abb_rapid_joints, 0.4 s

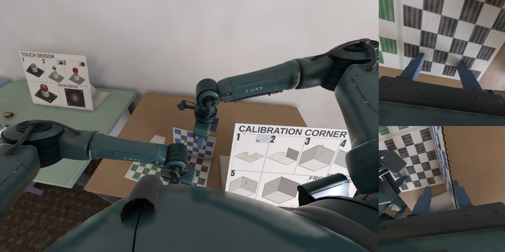R joints 96 41 -109 117 -94 75 17, 390 -145 141, 1 0 -100, 85 -52 1, 44. L joints 74 7 -111 104 -111 72 -108, 296 -33 15, 0 0 -100, -52 -85 0, 70. Torso joints 487. Base. Camera 104 -20 563, 64 -17 -75, -25 -97 0
T_ROB_R: MoveAbsJ [95.6,41.1,-108.8,116.6,-93.6,74.6,16.8], vmax, fine, tool0;
T_ROB_R: g_MoveTo 44.2;
T_ROB_L: MoveAbsJ [74.4,6.7,-111.5,104.0,-111.4,72.2,-107.9], vmax, fine, tool0;
T_ROB_L: g_MoveTo 70.2;
Set_torso [486.6];
Set_base [0.0,0.0,0.0];

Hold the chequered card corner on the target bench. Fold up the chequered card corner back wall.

T_ROB_R: MoveAbsJ [95.5,41.5,-108.8,116.5,-93.2,74.6,16.2], vmax, fine, tool0;
T_ROB_R: g_MoveTo 0.0;
T_ROB_L: MoveAbsJ [74.0,6.7,-111.9,103.4,-111.7,71.6,-108.1], vmax, fine, tool0;
T_ROB_L: g_MoveTo 70.0;
Set_base [-0.1,0.2,0.0];
